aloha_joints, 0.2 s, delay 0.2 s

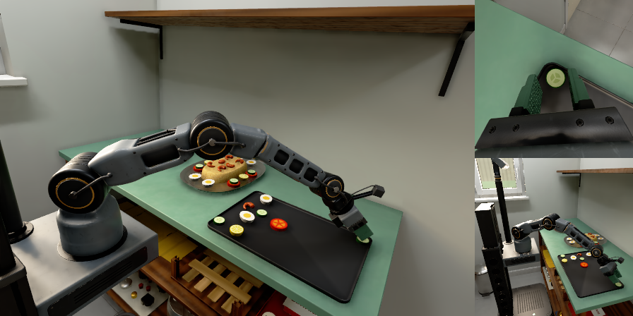R joints 47 60 59 -16 17 -160, 546 -549 50, 42 -57 -71, -81 -59 0, 42. Torso joints 471. Base. Camera -196 -584 495, 78 51 -38, 57 -82 8
[0.826, 1.041, 1.027, -0.275, 0.303, -2.801, 0.45, 0.471, 0.000, 0.000, 0.000]

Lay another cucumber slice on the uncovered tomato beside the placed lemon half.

[0.828, 1.135, 0.907, -0.247, 0.329, -2.831, 0.41, 0.471, 0.000, 0.000, 0.000]
